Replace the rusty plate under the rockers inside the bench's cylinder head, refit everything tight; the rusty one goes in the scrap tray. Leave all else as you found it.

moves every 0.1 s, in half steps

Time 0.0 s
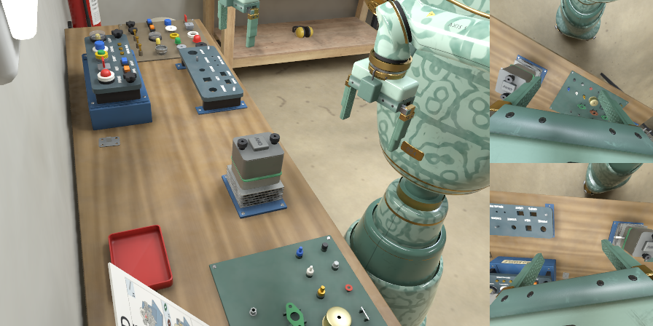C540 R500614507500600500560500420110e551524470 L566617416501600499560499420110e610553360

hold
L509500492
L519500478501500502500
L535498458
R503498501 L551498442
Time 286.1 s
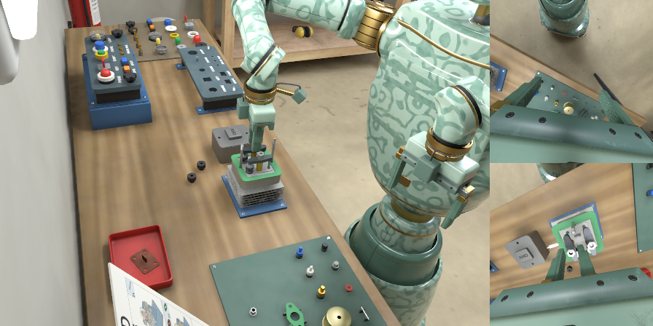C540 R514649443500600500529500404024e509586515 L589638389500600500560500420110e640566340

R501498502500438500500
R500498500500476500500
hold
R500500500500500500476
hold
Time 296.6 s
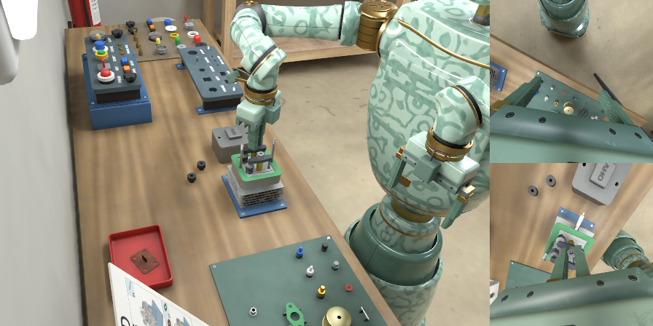C540 R514650443500600500555500583013e509605515 L589638389500600500560500420110e640566340

hold
R497498499500502500511
hold
hold
hold
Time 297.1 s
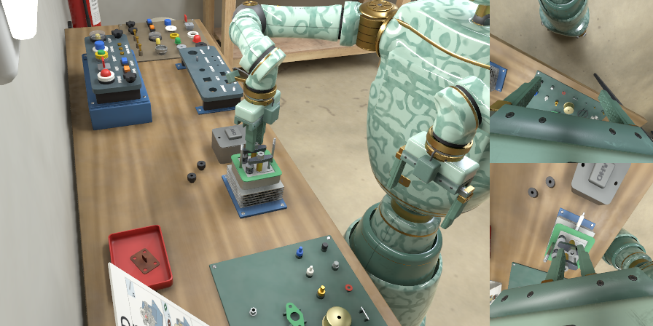C540 R514649443500600500556500583024e509605515 L589638389500600500560500420110e640566340

R503496501
R503480501
R501462502500498500500
R497444509500488500500
R492438524500478500538
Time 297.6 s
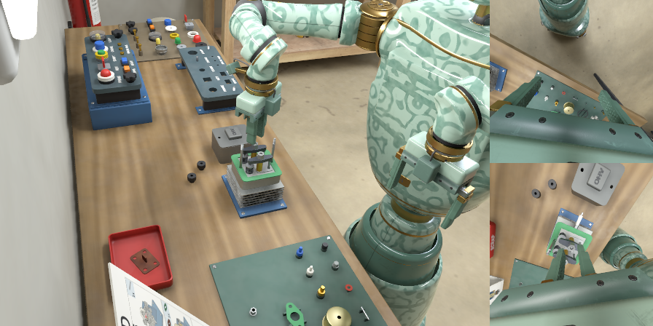C540 R514642444500600500554500584024e508601515 L589638389500600500560500420110e640566340

R480458557500464500500
R470484589500454500500
R464498605499450498500
R465504607499450498500
R468520600502450499500
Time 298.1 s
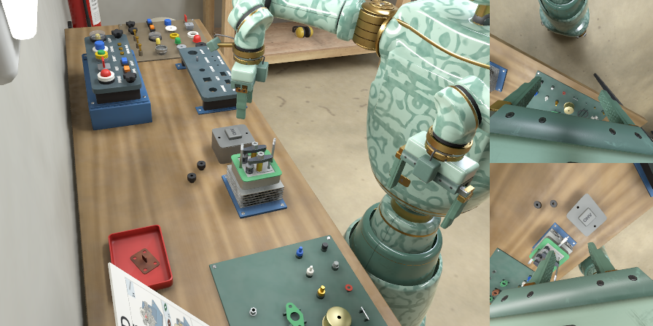C540 R506637465500600499517501599062e514596536 L589638389500600500560500420110e640566340

R470538589503450501500
R479566559500450500500
R489584531500450500500
R498574511500458500500
R501550502500468500500
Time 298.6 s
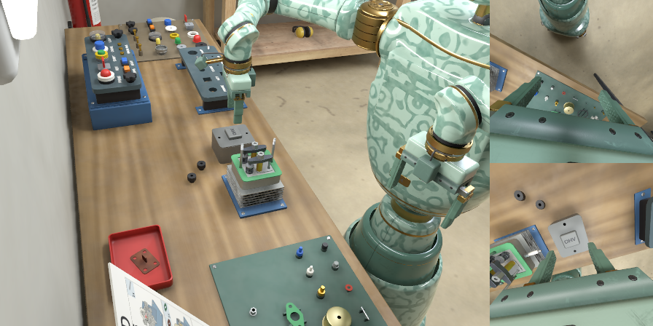C540 R501654479500600500474500597062e521600549 L589638389500600500560500420110e640566340

R502528499500482500500
R501514502
R500506500
hold
hold
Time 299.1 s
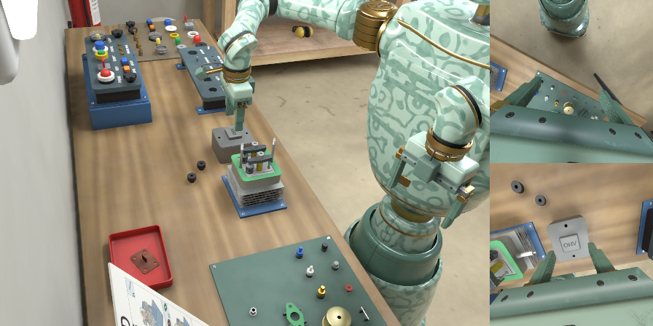C540 R501658479500600500466500594062e521601549 L589638389500600500560500420110e640566340

hold
R502514499500500500496
R501532497
R501536497
R502532499
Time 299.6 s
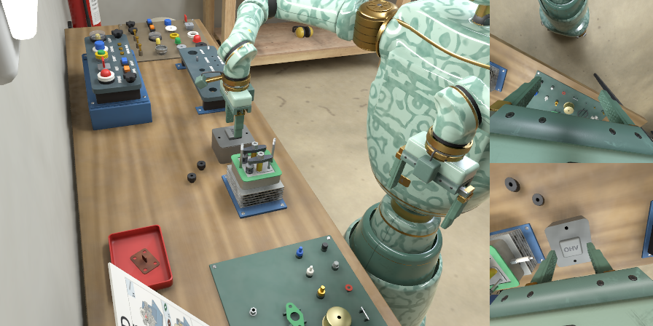C540 R501664478500600500466500594058e520603548 L589638389500600500560500420110e640566340

R500524500
R500516500
R501510502
R503508501
hold
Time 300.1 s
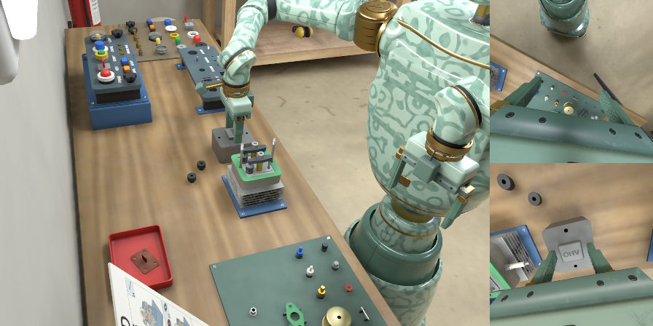C540 R501668478500600500466500594058e520604548 L589638389500600500560500420110e640566340

hold
R500500500500500500460
R500500500500500500460
R500498500500500500460
R501498502500500500490
R501498502500500500490
R500498500500500500490
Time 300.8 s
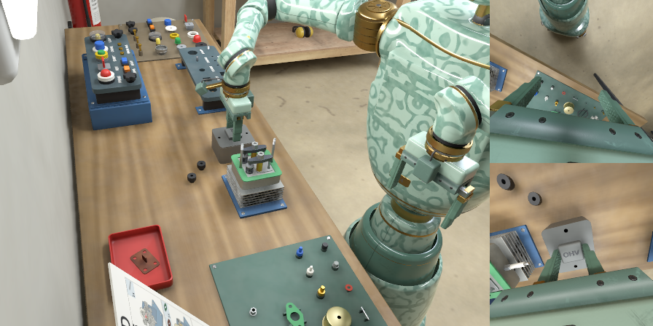C540 R501668478500600500466500594042e520604548 L589638389500600500560500420110e640566340

R500498500
hold
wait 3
R502482499
R502462499e501482504
R502438499
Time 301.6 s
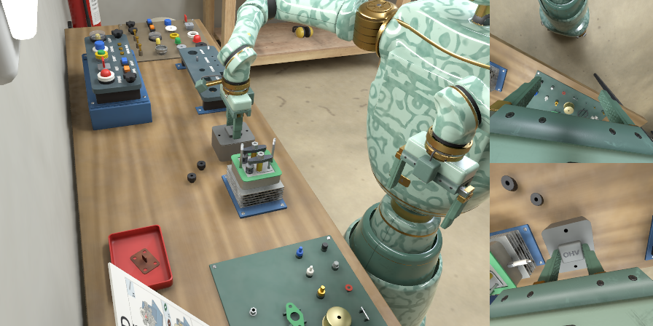C540 R501665478500600500466500594042e520603548 L589638389500600500560500420110e640566340

R501418497
R503404491
R506400484
R509400477
R511400469
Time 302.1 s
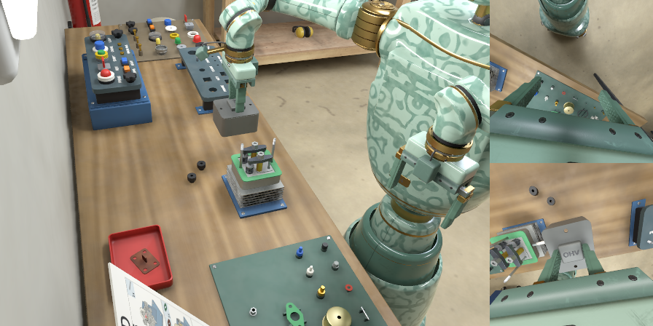C540 R502641475500600500466500594042e519596545 L589638389500600500560500420110e640566340

R512404461
R517412450
R524436434501500502500
R530460418
R535478407
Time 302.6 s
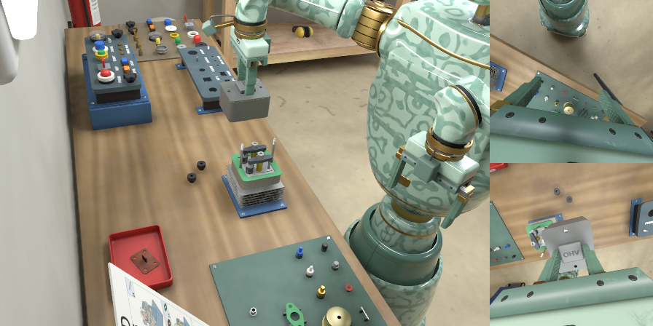C540 R508622460500600501466499594042e512587529 L589638389500600500560500420110e640566340

R536490406
R534498410
R529502421
R521514448
R511522476
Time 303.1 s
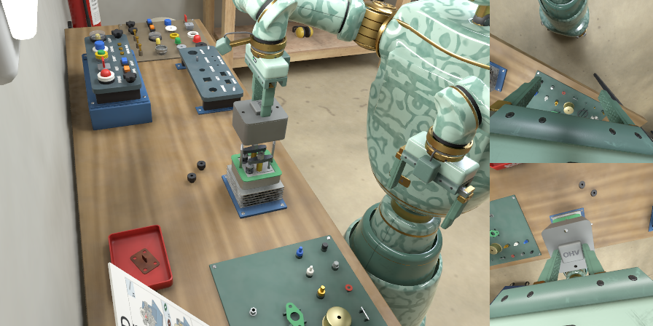C540 R516622439500600501466499594042e509586509 L589638389500600500560500420110e640566340

R502520496
R501512502
R501504502
hold
hold
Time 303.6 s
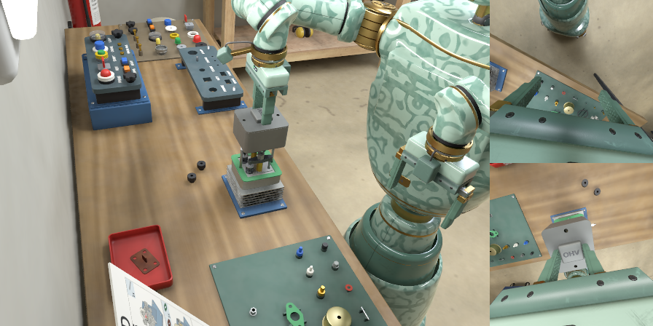C540 R516625438500600500466500594042e509588508 L589638389500600500560500420110e640566340

hold
R501514502
R501530502
R502542503
R501544502
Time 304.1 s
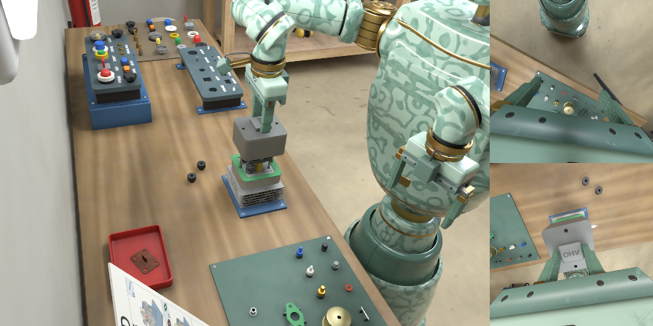C540 R516632439500600500466500594042e508592509 L589638389500600500560500420110e640566340

R501540502
R501532502
R503522501
R503512501
hold
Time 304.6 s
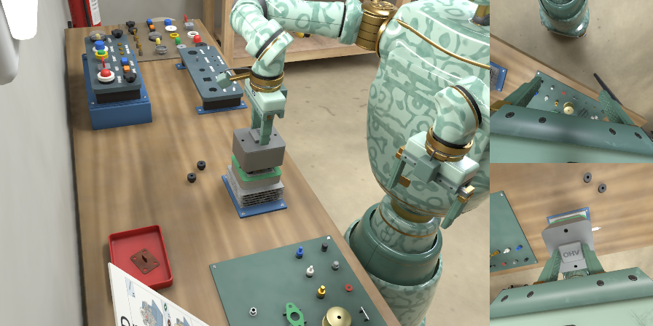C540 R516639439500600500466500594042e508596510 L589638389500600500560500420110e640566340

hold
R500498500
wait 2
R501500502
R501502502
R501506502
R502508499
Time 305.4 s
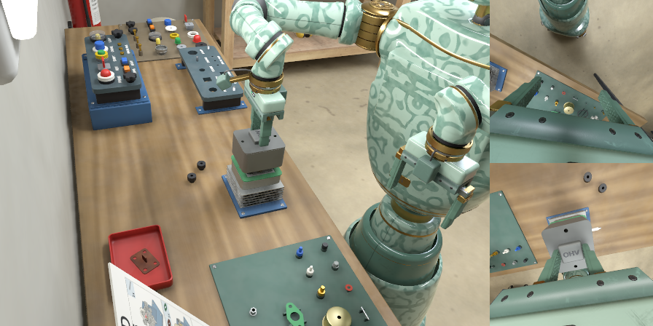C540 R516640439500600500466500594042e508597510 L589638389500600500560500420110e640566340

R502508499
R500508500
R501510502
R501512502
R503508501
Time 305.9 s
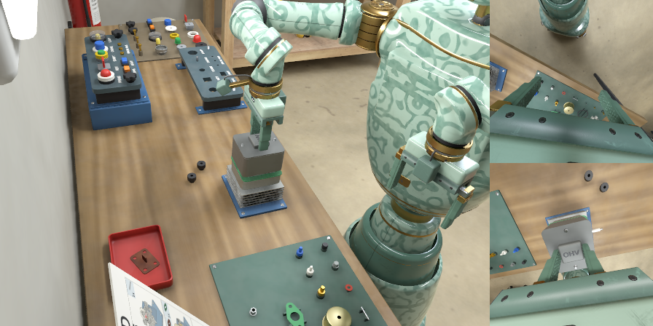C540 R516643439500600500466500594042e508599510 L589638389500600500560500420110e640566340

R503508501
R500506500
R500504500
R500502500
hold
hold
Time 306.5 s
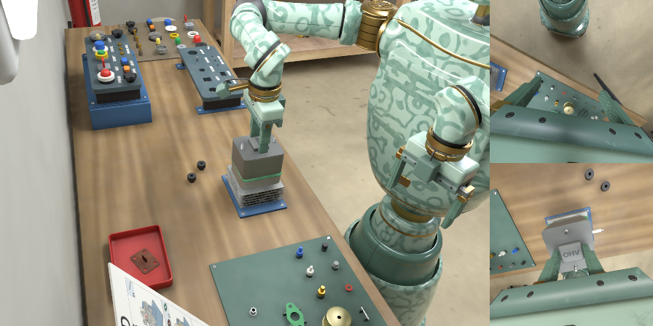C540 R516645439501600500466500594042e508600510 L589638389500600500560500420110e640566340

R500498500500500500500
hold
hold
hold
R503498501500500500513
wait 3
